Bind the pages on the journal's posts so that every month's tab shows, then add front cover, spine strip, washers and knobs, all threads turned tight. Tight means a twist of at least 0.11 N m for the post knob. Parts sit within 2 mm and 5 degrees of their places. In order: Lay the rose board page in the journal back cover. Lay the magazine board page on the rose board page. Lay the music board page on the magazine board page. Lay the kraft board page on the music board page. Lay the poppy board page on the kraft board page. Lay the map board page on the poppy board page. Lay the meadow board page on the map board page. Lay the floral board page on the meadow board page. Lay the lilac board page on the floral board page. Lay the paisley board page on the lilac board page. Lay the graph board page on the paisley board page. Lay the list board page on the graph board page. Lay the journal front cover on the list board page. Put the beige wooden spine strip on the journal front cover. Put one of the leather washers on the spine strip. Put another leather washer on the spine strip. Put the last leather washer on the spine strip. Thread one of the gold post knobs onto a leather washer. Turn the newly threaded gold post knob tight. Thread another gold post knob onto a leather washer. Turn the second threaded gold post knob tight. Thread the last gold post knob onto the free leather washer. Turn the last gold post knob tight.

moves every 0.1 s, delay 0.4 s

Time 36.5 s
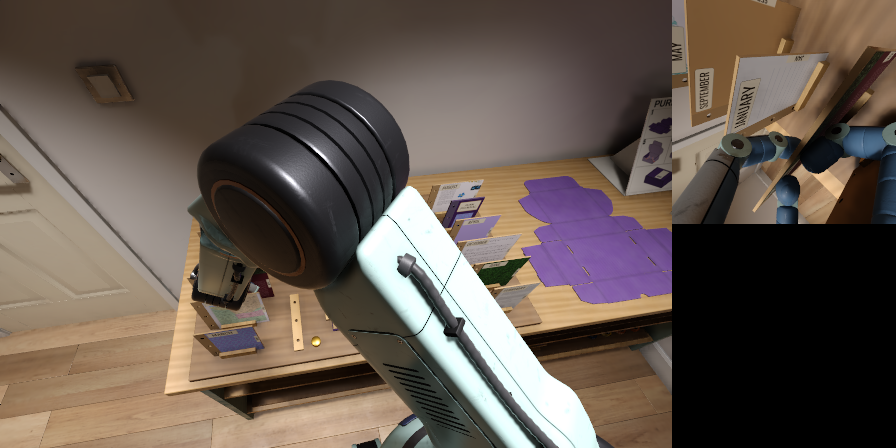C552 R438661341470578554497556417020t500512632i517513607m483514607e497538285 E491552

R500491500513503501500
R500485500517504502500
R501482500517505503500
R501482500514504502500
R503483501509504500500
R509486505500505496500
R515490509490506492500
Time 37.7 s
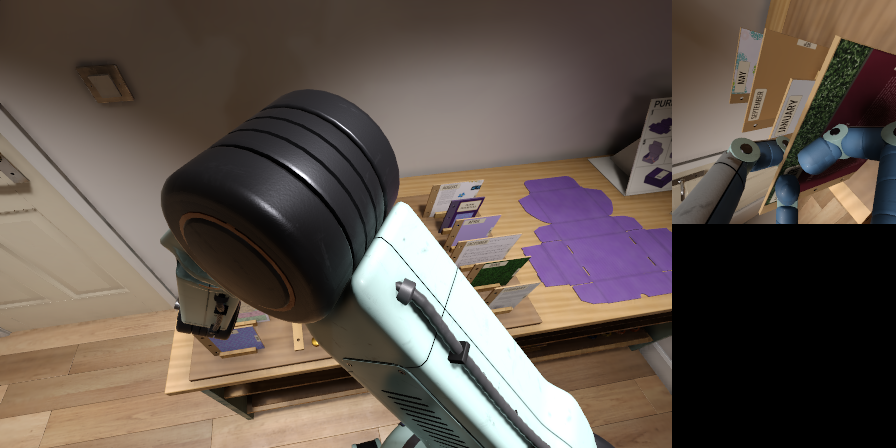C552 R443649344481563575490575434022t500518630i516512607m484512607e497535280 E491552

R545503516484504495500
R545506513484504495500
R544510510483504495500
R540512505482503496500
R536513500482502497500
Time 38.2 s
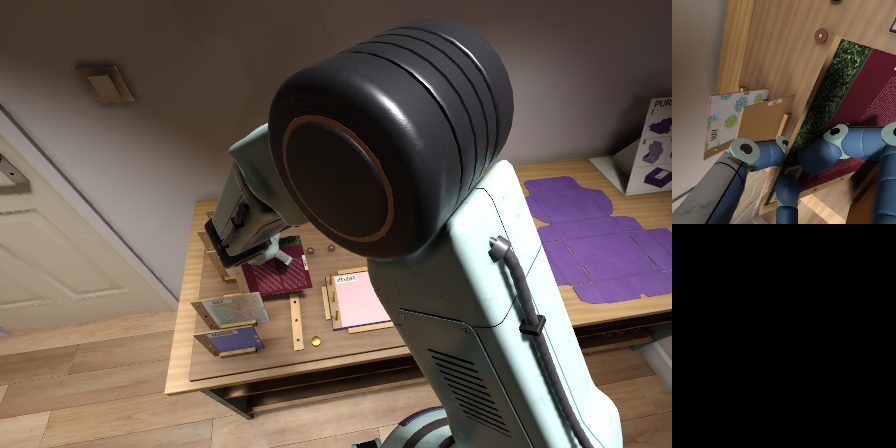C552 R463648353495585553492553415022t500518630i516512607m484512607e510529286 E491552

R532513497482501498500
R530513496481501499500
R529514495480501500500
R529514495481501501500
R528515496482500502500
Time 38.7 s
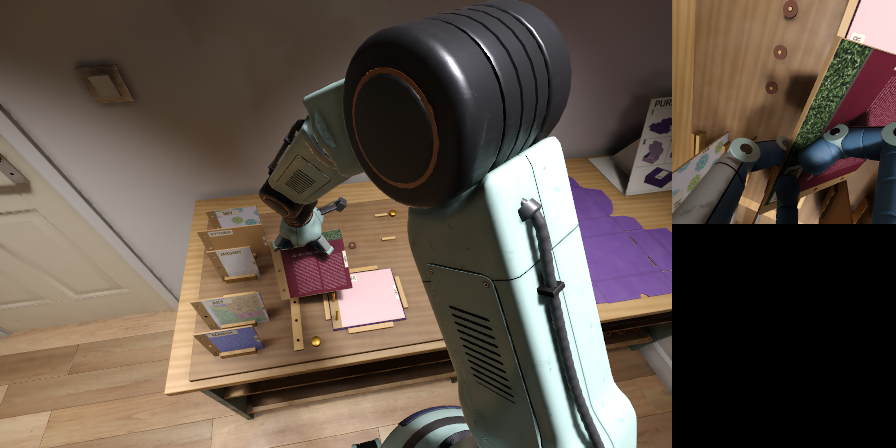C552 R486654357504597525490525404022t500518630i516512607m484512607e520530295 E491552

R527516496481500503500
R527519496481500503500
R525520496482500503500
R522521496482500504500
R517521497483500505500
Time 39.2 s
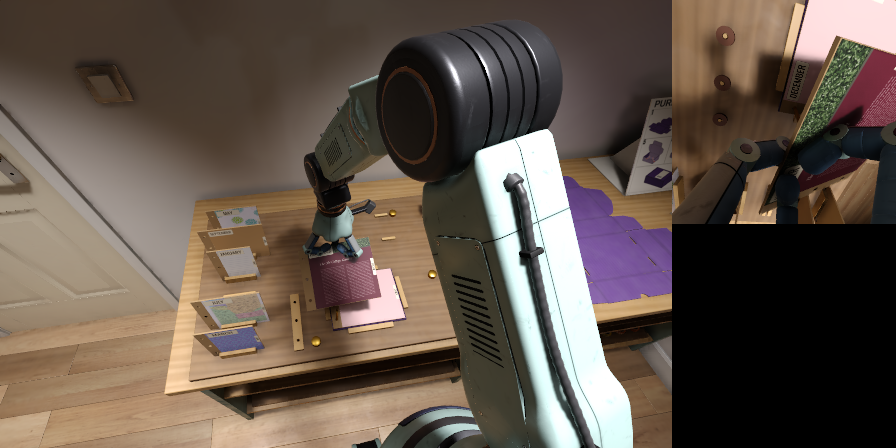C552 R502661354503599490488491401022t500518630i516512607m484512607e526536306 E491552

R511523498488500504500
R504520500494500502500
R501512500498500500500
hold
hold
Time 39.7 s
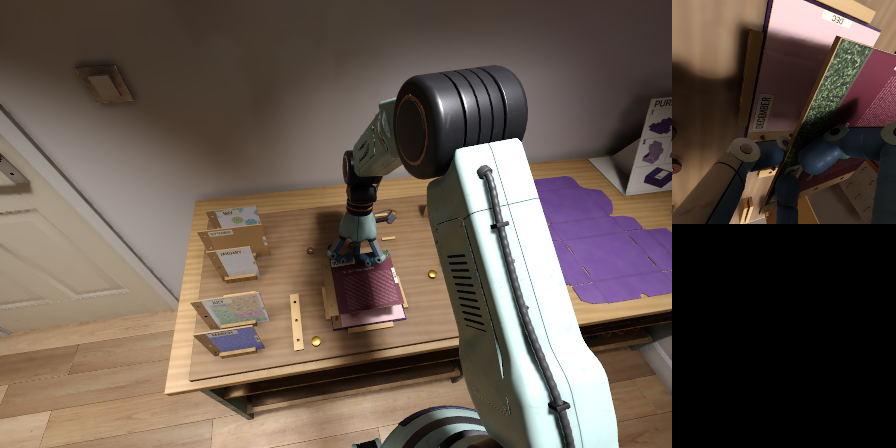C552 R514672351496590457491457410022t500518630i516512607m484512607e533552321 E491552

hold
R500501500
R501503500500501499500
R502504500
R501505500
R501505500
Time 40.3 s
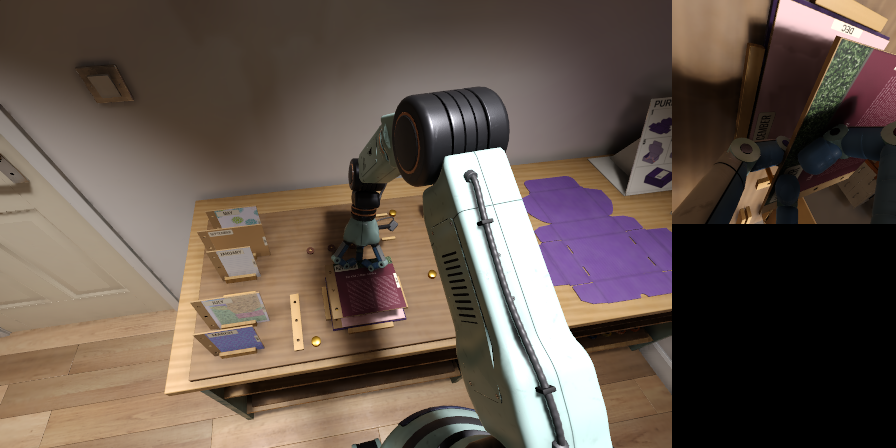C552 R515678351495588453491452413022t500518630i516512607m484512607e533558325 E491552

R501504500
R501502501
R499501501
R499501500
R499501499
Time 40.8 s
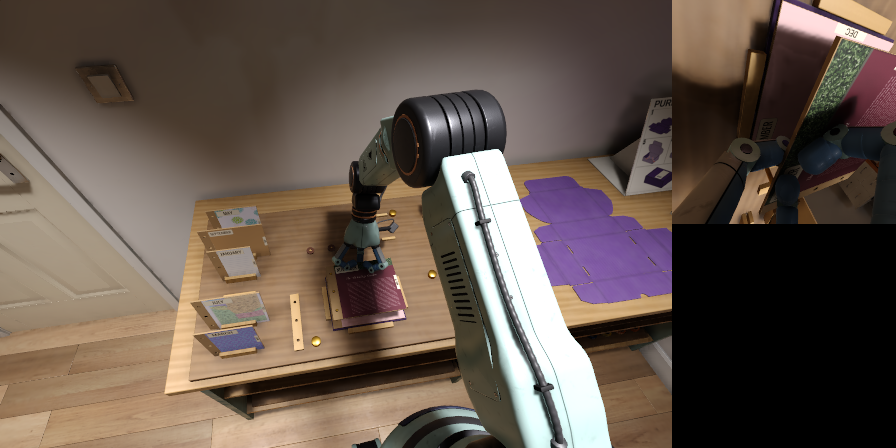C552 R515680351495588453490452413022t500518630i516512607m484512607e533559326 E491552

R499501499
R500501499
R501501499
R502501500
R501501501
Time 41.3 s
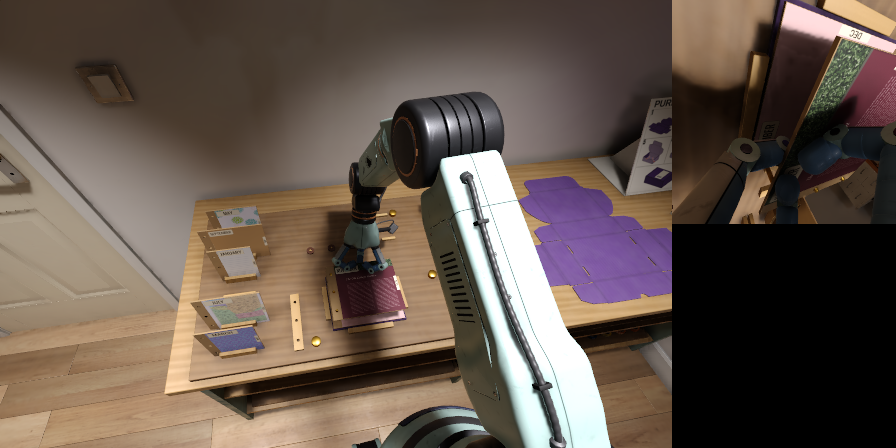C552 R515681351495588453490452413022t500518630i516512607m484512607e533560326 E491552

hold
R499501501
R499503500
R500505499
R500505500
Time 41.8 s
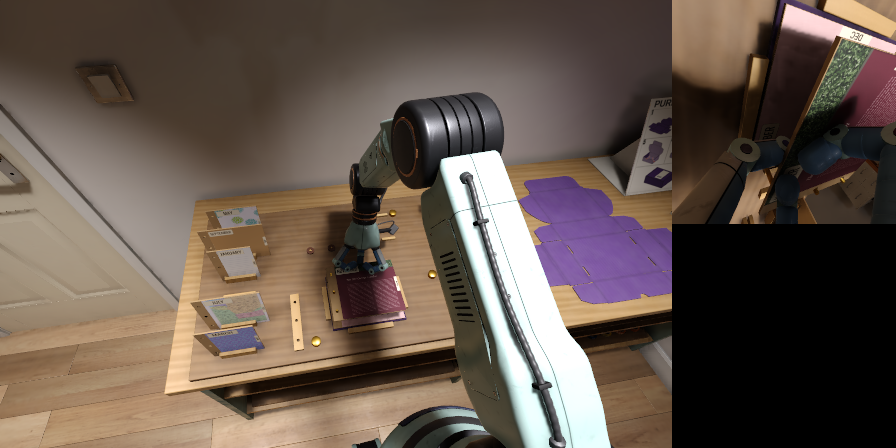C552 R516681351495588453490452413022t500518630i515512607m484512607e533560326 E491552

R500504500
R500505500
R500505500
R500505500
R500504500
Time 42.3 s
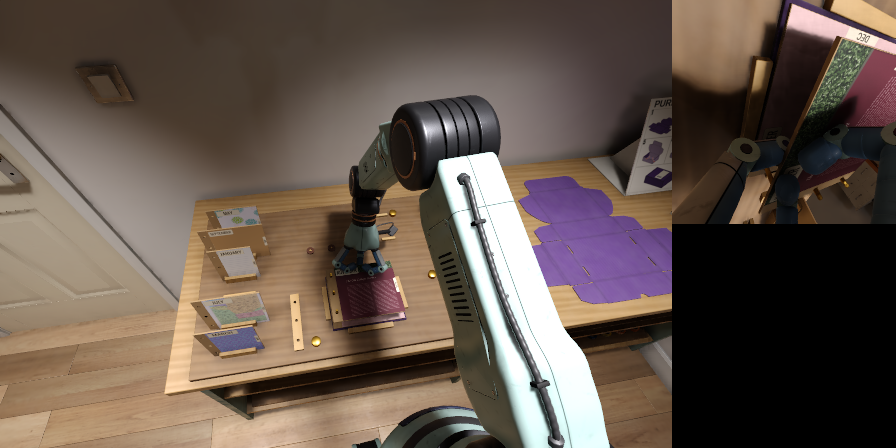C552 R515683351495588453490452413022t500518630i516512607m484512607e533561327 E491552

R500504500
R500505500
R500505500
R500504500
hold
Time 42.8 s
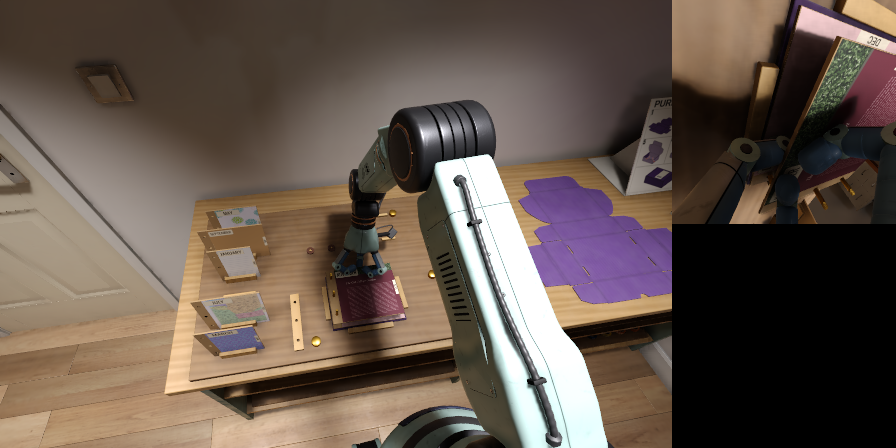C552 R515686351495588453490452413022t500518630i516512607m484512607e533563328 E491552

hold
hold
R498495512t500485515m500498501
R496489524t500477520i501497502m500497502
R497484529502500499500t500476519i501497502m500497501
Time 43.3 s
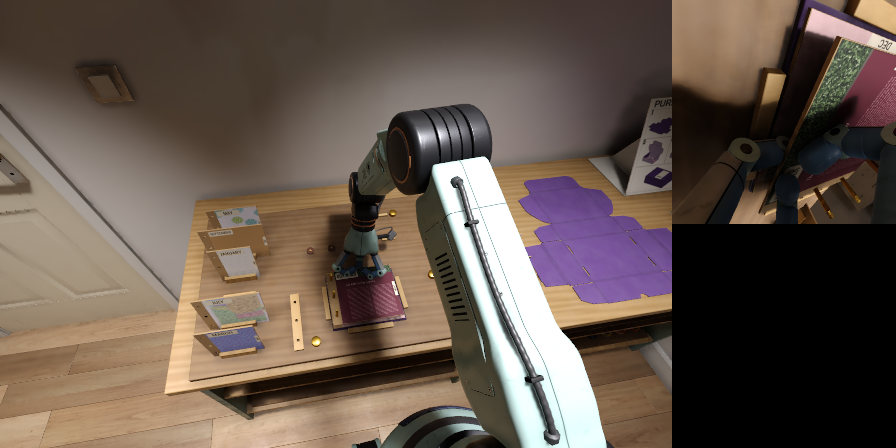C552 R515688351495588453490452413022t500518630i516512607m484512607e533565328 E491552

R499482525505499498500t500489507i500499500m500499500
R504484515510498496500
R511486506515498494500t500503498
R518485501517498493500t500504497
R523484500517497492500
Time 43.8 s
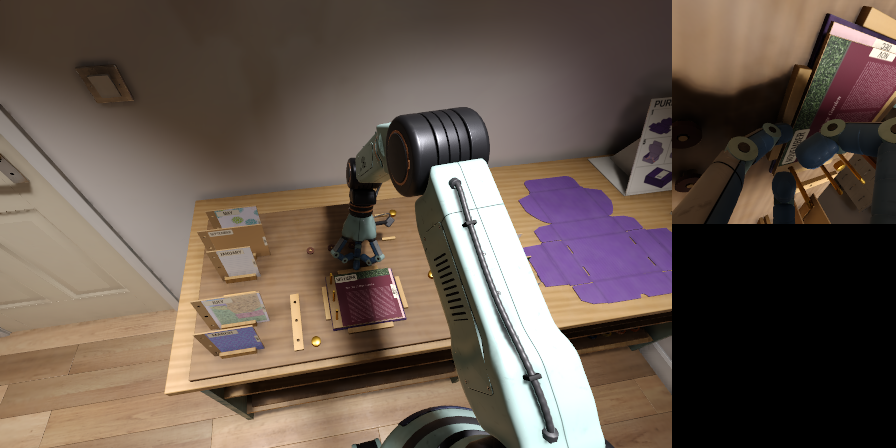C552 R514683360496589454490454412011t500497649i517509609m484509608e533566329 E491552

R526484500517497492500
R528483500518497493500
R531481499518497494500
R533480499518497494500
R536478500518496495500
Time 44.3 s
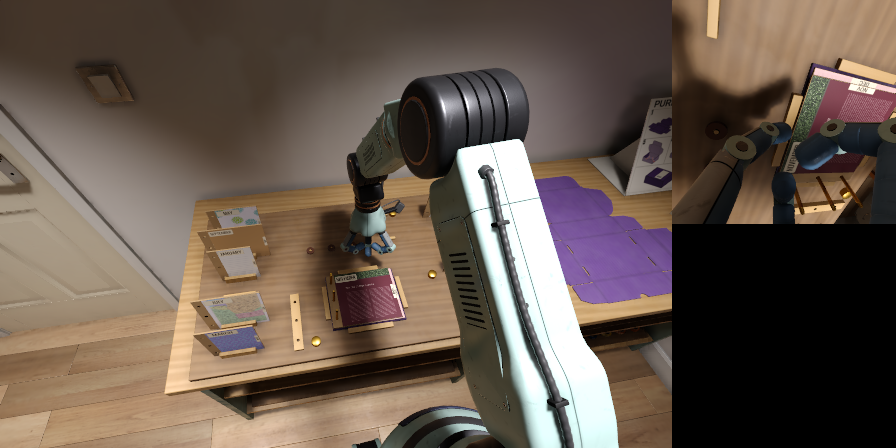C552 R523675364509598481490482402009t500499647i517509608m484509608e533551321 E491552

R540476501518496497500
R543474501517495501500
R544473501516495504500
R542475500516496508500
R540479499515497511500
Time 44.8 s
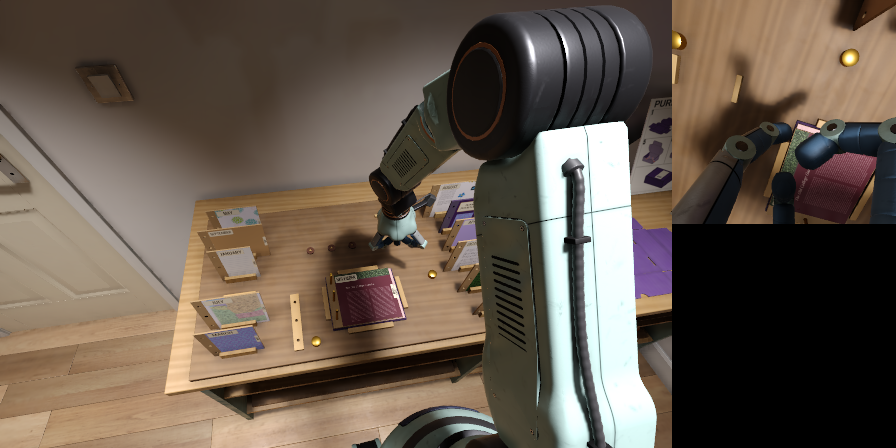C552 R542664365518597516496517401009t500500647i517509608m484509608e540533308 E491552

R539483499515498511500
R541485500514497511500
R547488498513495511500
R549492495509493511500
R546496494504491512500
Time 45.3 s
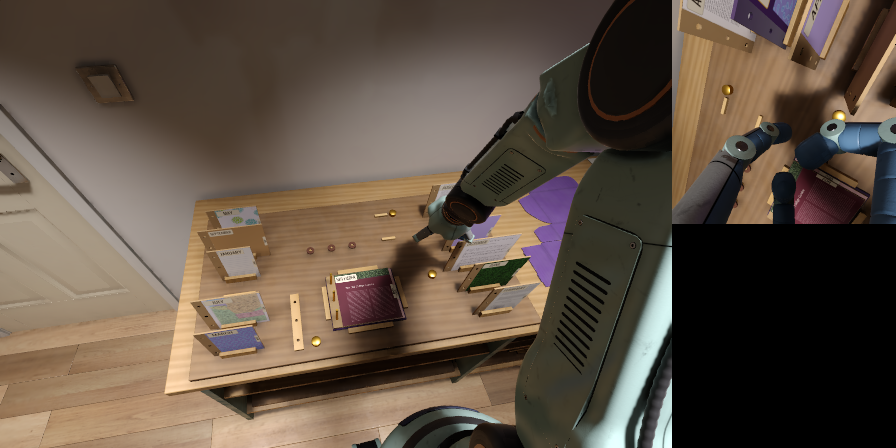C552 R564651366503589544498545410009t500500647i517509608m484509608e555522294 E491552

R540501494499490512500
R525511495497492509500
R510516497498495505500
R502512499
hold
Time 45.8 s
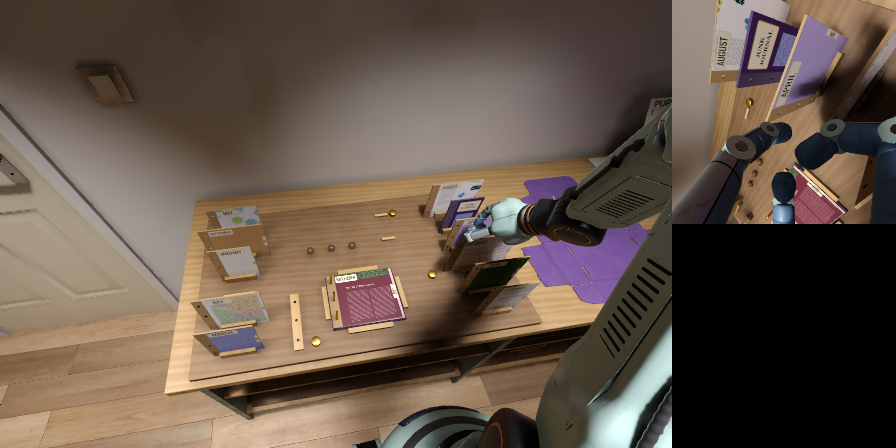C552 R588646364479579557497558418009t500500647i517509608m484509608e573522290 E491552

hold
hold
Rt500495500
Rt500485503
Rt500485503
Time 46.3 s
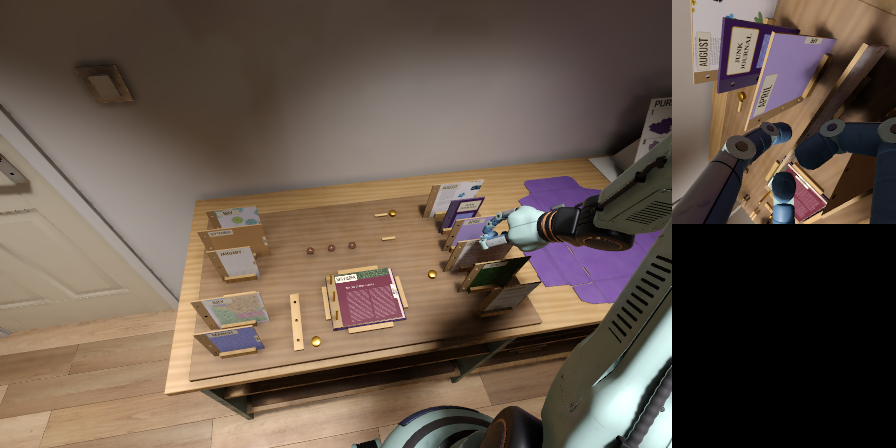C552 R593651363470579554498556417009t500500647i517509608m484509608e583528294 E491552

Rt500486502
Rt500485501
Rt500487500
Rt500494499
Rt500500498
Rt500503498
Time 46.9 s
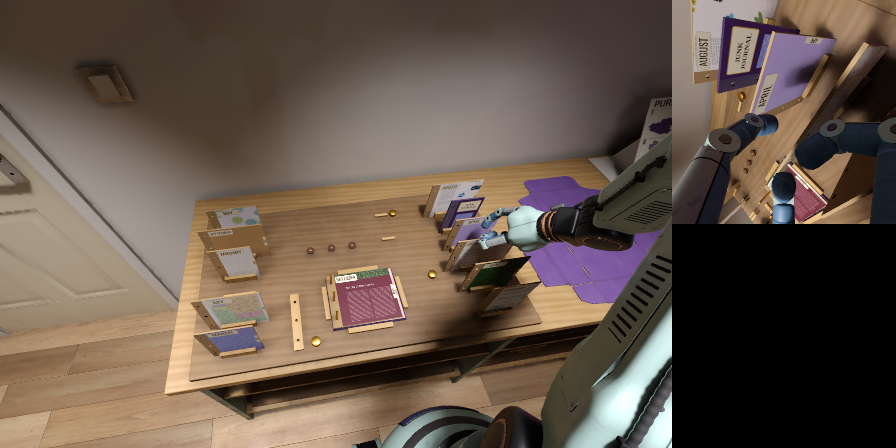C552 R593651363470579553498556417020t500484650i517509608m484509608e583528294 E491552

Rt500504497
Rt500504497
Rt500504497
R500502501t500504497
R500513501t500505497
R501525501t500504496
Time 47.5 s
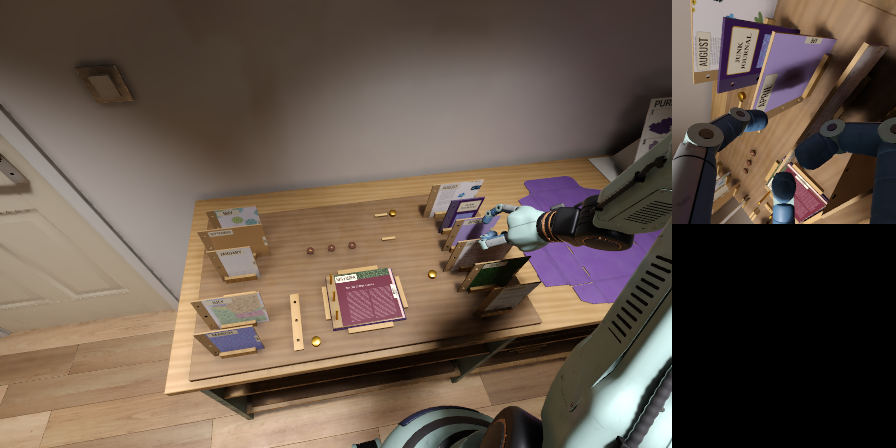C552 R593651363470579554498556417025t500475647i517509608m484509608e583528294 E491552

R501526503t500503497
R500518505
R499509503
hold
R500500500t500500501
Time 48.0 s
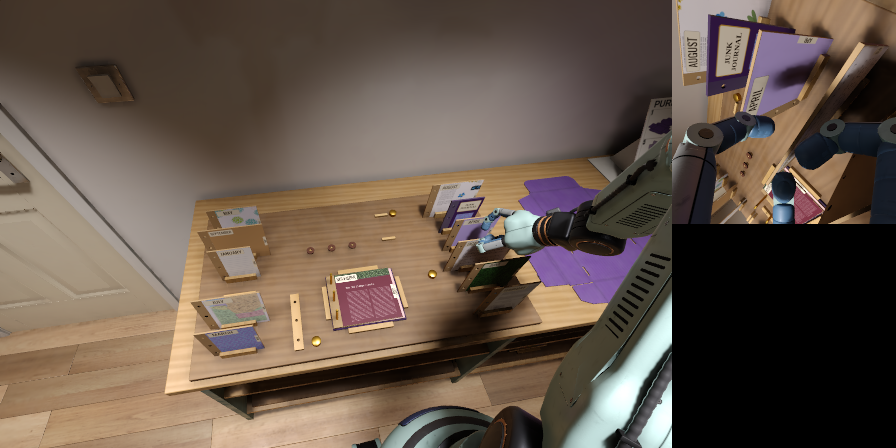C552 R593656363470579553498555417020t500483642i517509608m484509608e585531297 E491552

hold
Rt500499501
Rt500510500
Rt500520493
Rt500525486
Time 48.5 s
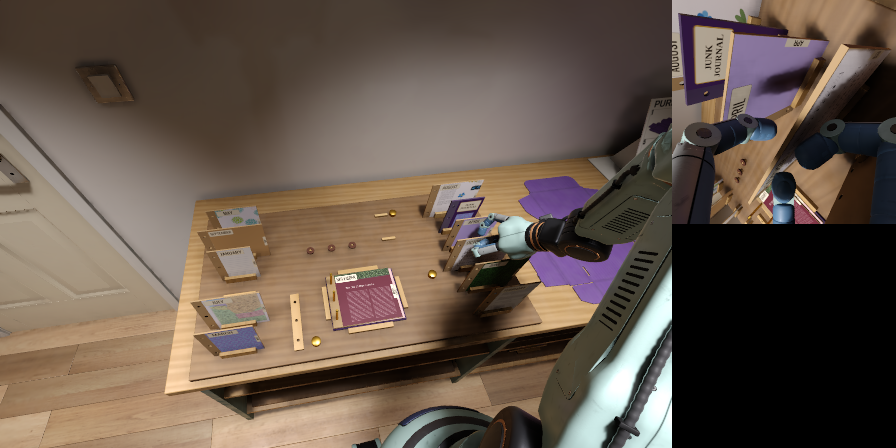C552 R593661365470579553498556417020t500484640i517509608m484509608e587534300 E491552

Rt500524484
Rt500518484
Rt500520480
Rt500520480
Rt500520480i500498501
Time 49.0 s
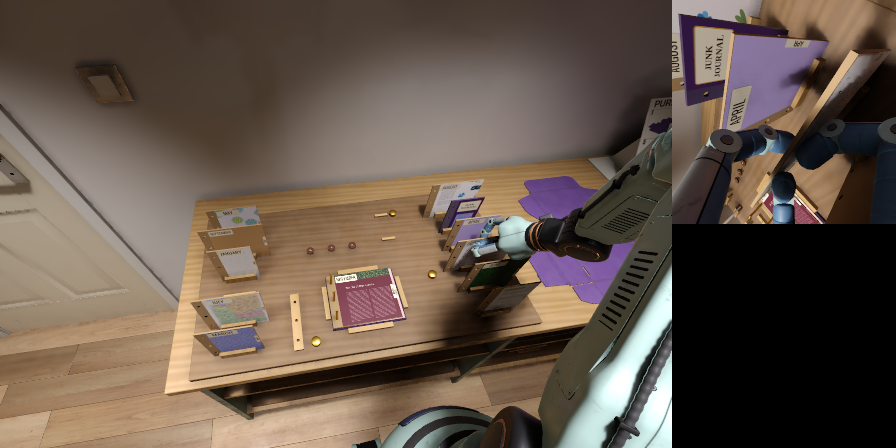C552 R593661365470579553498556417013t500505633i517509608m484509608e587534300 E491552

Rt500520479
hold
Rt500520479
hold
hold
R499497499506502502500
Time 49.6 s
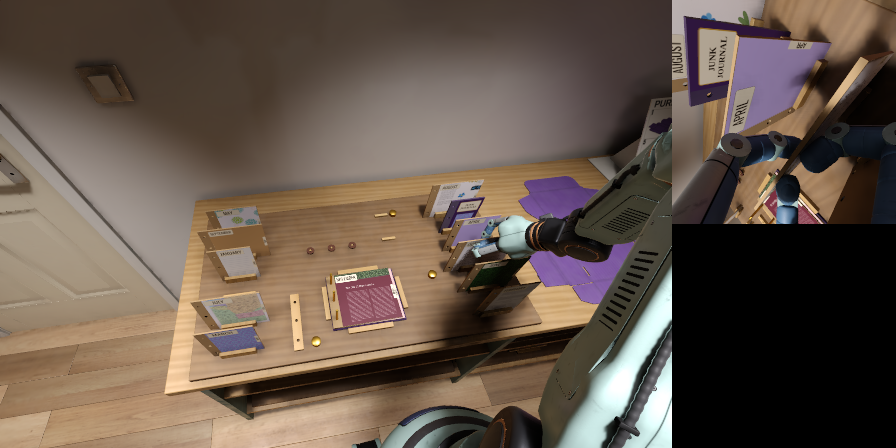C552 R593661365470579554498556417019t500511633i517513607m484513607e587534300 E491552

R499491500513504503500
R500485501516504503500
R501481501516505502500
R500482501515505501500
R496484502511505499500
R484489503501506495500
R469494503491506491500
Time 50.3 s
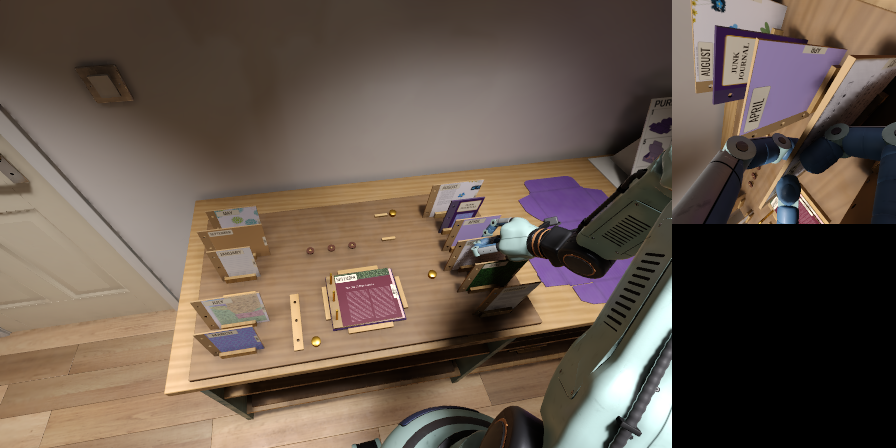C552 R593657366470568567493569428021t500515632i516513607m484513607e589534299 E491552

R456499502486506490500
R449503503485505491500
R448506505484504492500
R449507508484504493500
R450508508483502495500
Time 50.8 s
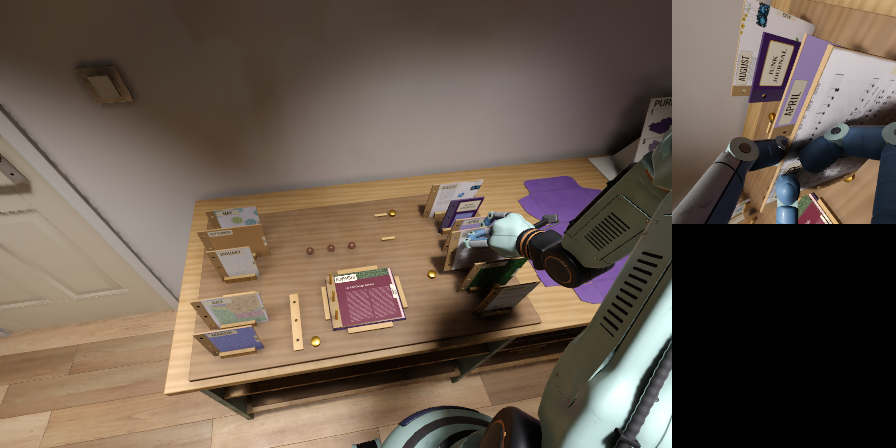C552 R586650368482562576490576436022t500517630i516512607m484512607e580529297 E491552

R453509506482501496500
R459509502482500496500
R463509497481500496500
R467509493482501495500
R470510490482502496500
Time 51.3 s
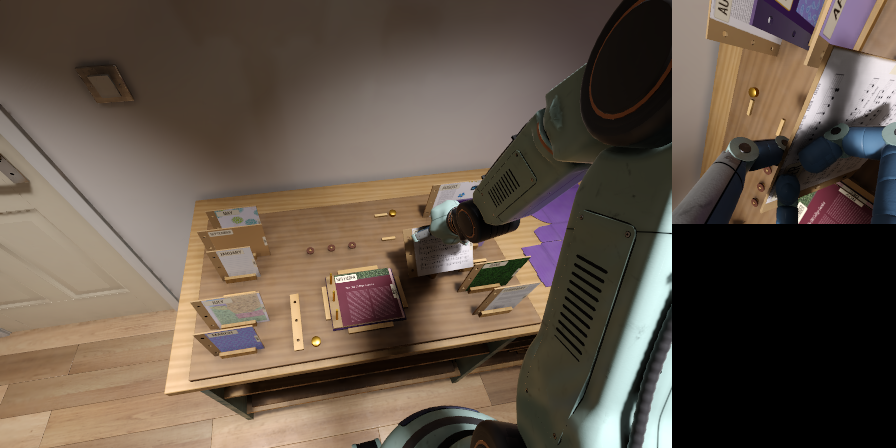C552 R559654370497583555494555417022t500517630i516512607m484512607e556524297 E491552

R471510487481502498500
R473510486481502499500
R475509486481502501500
R476509486482502502500
R476510486481502503500
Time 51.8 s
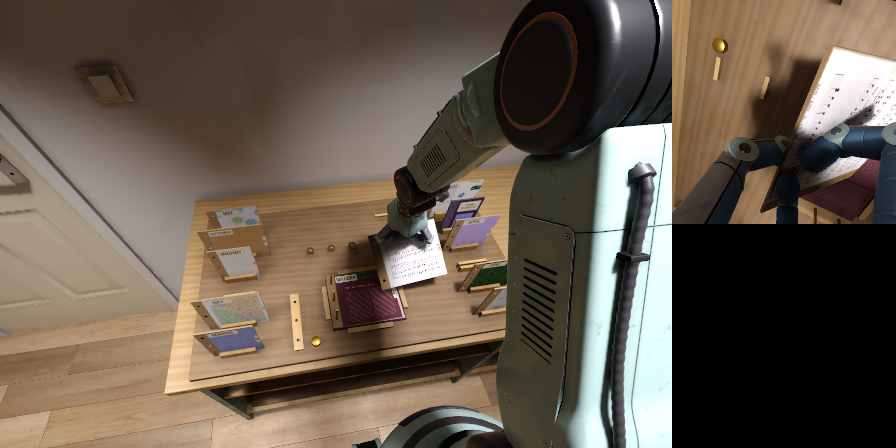C552 R540659367505597525496525403022t500517630i516512607m484512607e545528301 E491552

R478510487481502503500
R480512488482501504500
R481515489482502504500
R483518491482502504500
R486520493482502504500
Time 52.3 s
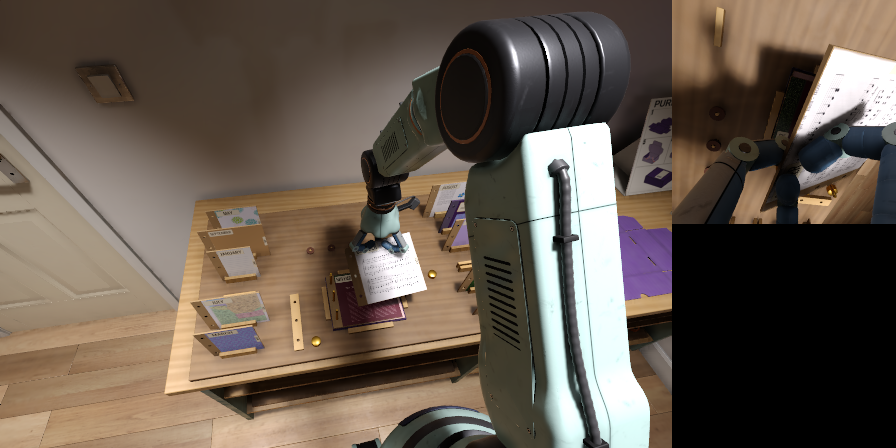C552 R525664358504599490492490401022t500517630i516512607m484512607e537536310 E491552

R492521496488502503500
R497520498494501501500
R500512499
R500504500499500501500
hold
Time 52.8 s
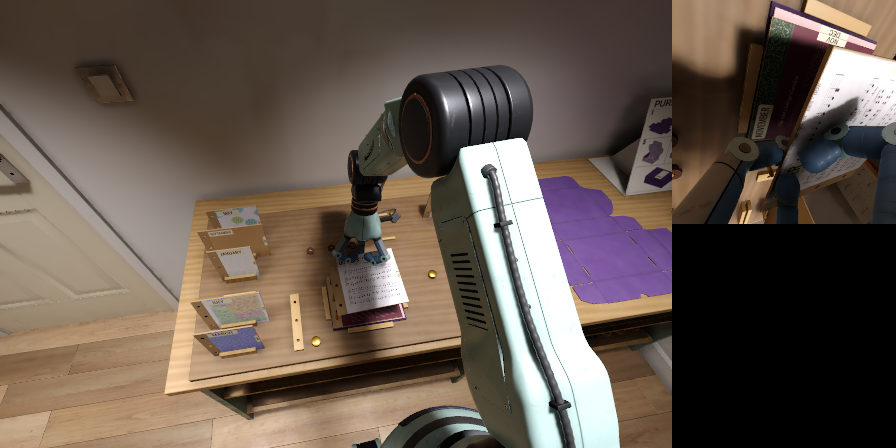C552 R515672352497591458491457410022t500517630i516512607m484512607e533552321 E491552

R500500500500500500500
R500500500
R501502499500501500500
R502504499500502500500
R501505499500502500500
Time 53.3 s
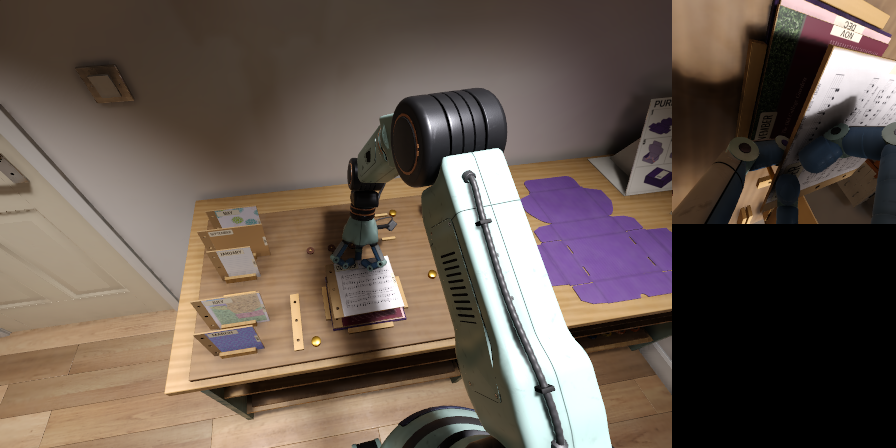C552 R514678351495588452491452413022t500517630i516512607m484512607e533558325 E491552

R500505499
R500504500
R501503500
R500502501
hold
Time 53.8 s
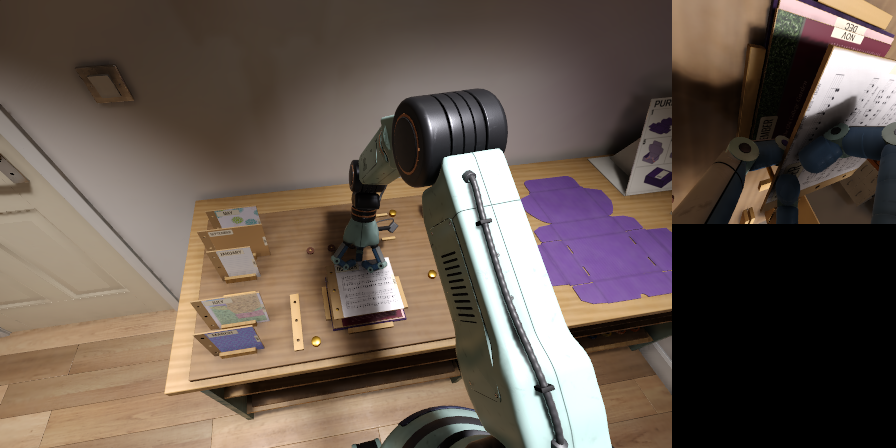C552 R515679351494588452489452413022t500517630i516512607m484512607e533559325 E491552

R499501500
R499501499
R500501499
R501501499
hold
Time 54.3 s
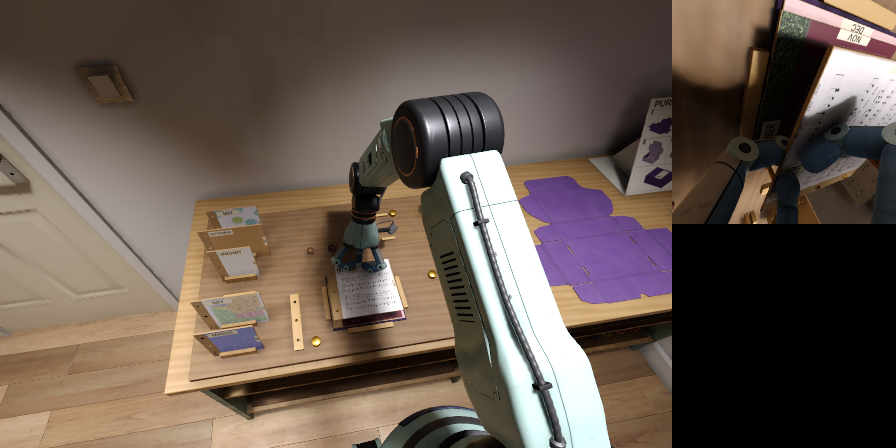C552 R515681351494588452489452413022t500517630i516512607m484512607e533560326 E491552

R501501501
hold
R500501501
R500502500
R500504500
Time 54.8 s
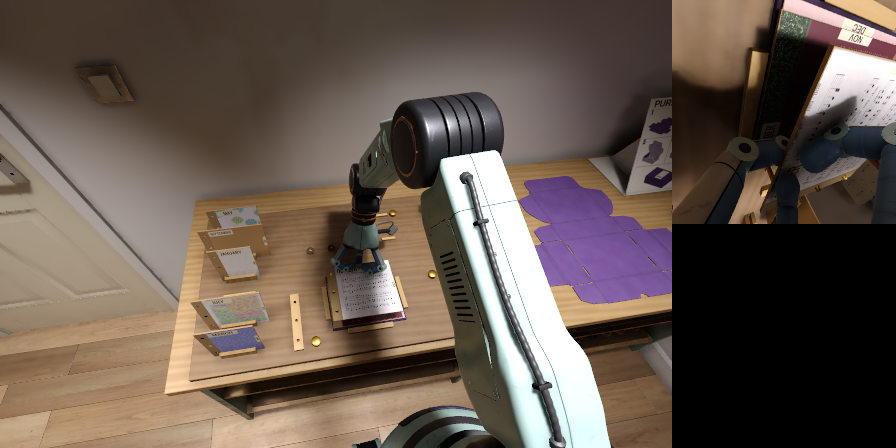C552 R515681351494588453489452413022t500517630i516512607m484512607e533560326 E491552

R500505500
R500506500
R500506500
R500506500
R500505500
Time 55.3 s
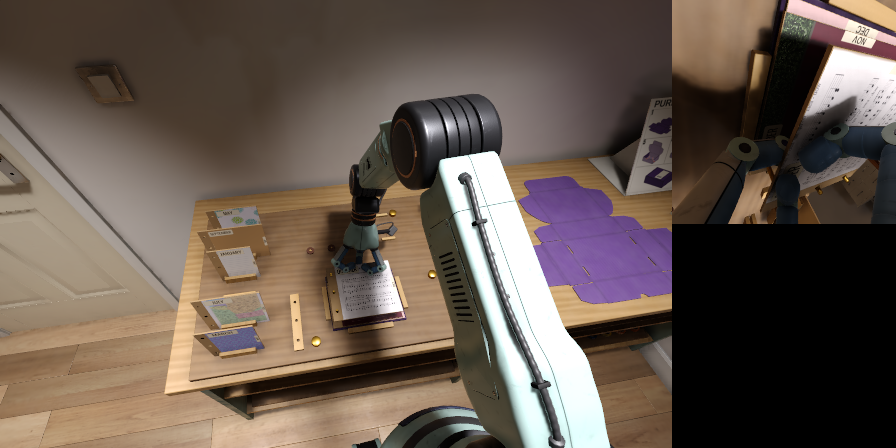C552 R515682351494588453489452413022t500517630i516512607m484512607e533561327 E491552

R500505500
R500505500
R500505500
R500503500
hold
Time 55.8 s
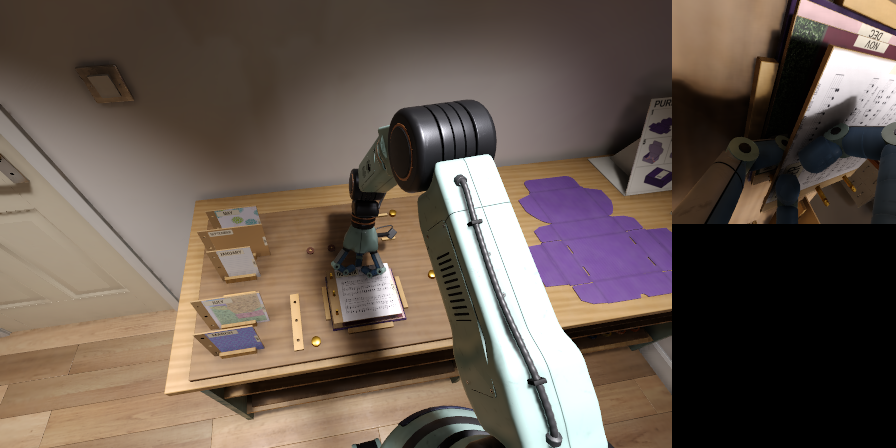C552 R515685351494588452489452413022t500517630i516512607m484512607e533563328 E491552

hold
R498495512t500503500i500498501m500498501
R496489525t500481518i500497501m500497501
R493481533503500499500t500478518m500497501
R488476530506500498500t500484512i500498500
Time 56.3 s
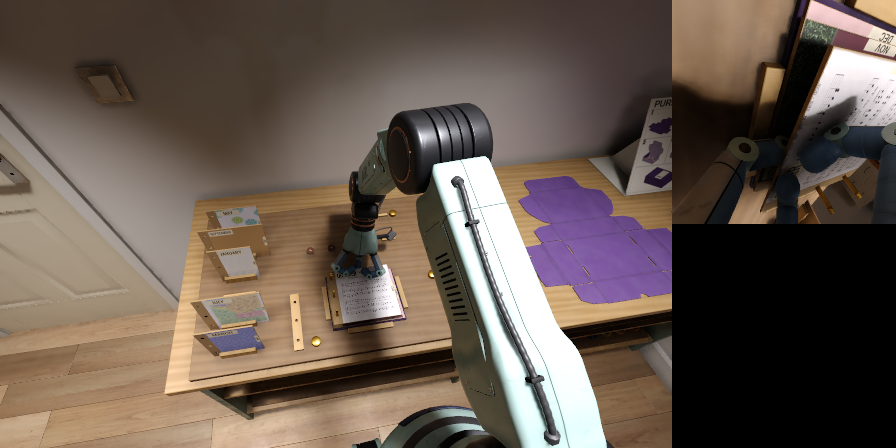C552 R515687351494588453489452413022t500517630i516512607m484512607e533565328 E491552

R476473522511499497500
R463471515516498497500t500502499
R455472508517498497500
R451473504518498497500
R451475501518498498500
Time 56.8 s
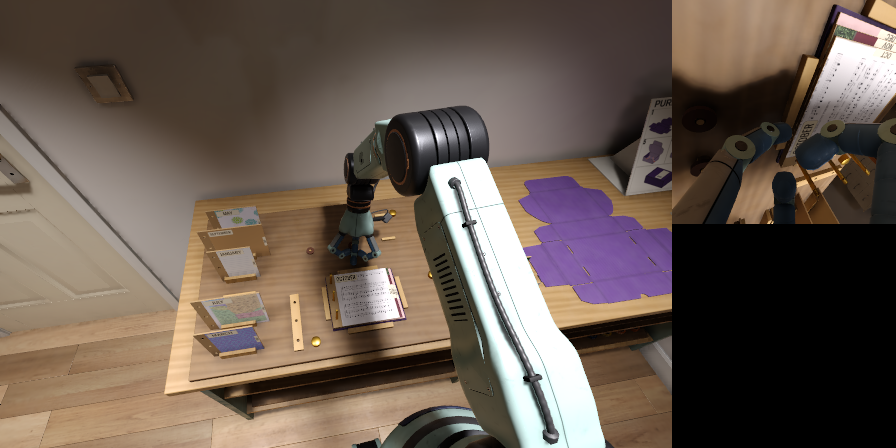C552 R511680362495590456489456411010t500498648i516509608m484509608e531565328 E491552

R451475498519498499500
R453476495519499500500
R454477493519499501500
R455478493519498503500
R456480493519497504500
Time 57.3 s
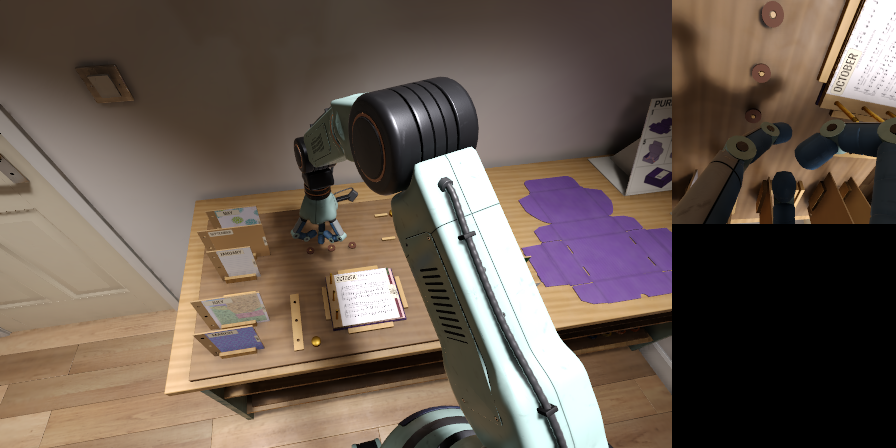C552 R488666367501599486490486401009t500500647i516509608m484509609e519550315 E491552

R459483495518496505500
R458485498518496506500
R459489501517496508500
R460491505516495509500
R462494508514493510500
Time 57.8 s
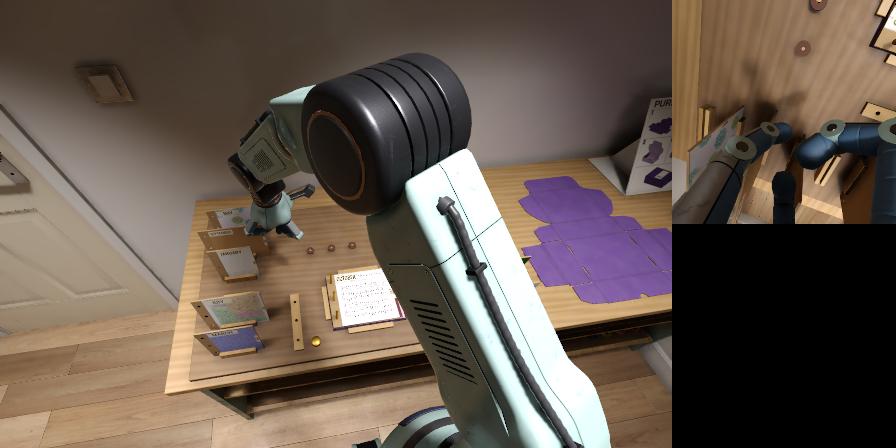C552 R463653365498598521493521403009t500500647i516509608m484509609e510539300 E491552

R464498510513491511500
R478507507508493508500
R490514503503496505500
R497511502501498503500
hold
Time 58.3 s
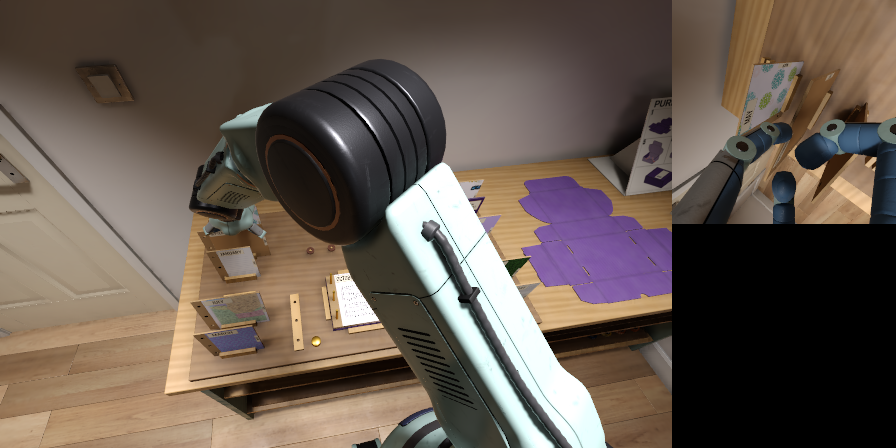C552 R441647367481585549497549413009t500500647i516509608m484509609e504538293 E491552

R501500501
hold
Rt500502498
Rt500490502
Rt500485503
